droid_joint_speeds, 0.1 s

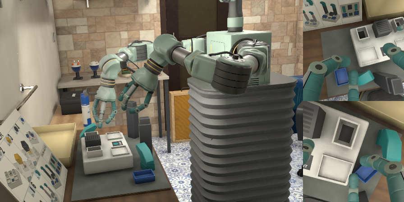R joints 90 14 -95 78 -128 92 -44, 611 -31 915, 24 3 -97, -12 -99 -6, 67, tips 0 -78 146, 18 11 147, -22 13 146. L joints 88 58 -75 128 -143 98 -32, 521 238 1038, 58 -12 -81, 23 -93 30, 48, tips 0 62 147, 13 -7 147, -16 -10 147. Torso joints 348. Base. Camera 615 1320 1334, -16 -96 -25, -98 18 -5

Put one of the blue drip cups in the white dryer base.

[-0.06, 0.34, 0.01, -0.22, 0.54, 0.33, -0.40, 0.53, 0.000, 0.000, 0.000, 0.000, 0.000, 0.000, 0.000, 0.000, 0.000, 0.00, 0.00, 0.00, 0.00, 0.00, 0.00, 0.00, 0.66, 0.000, 0.000, 0.000, 0.000, 0.000, 0.000, 0.000, 0.000, 0.000, 0.000, 0.000, 0.000, 0.00]
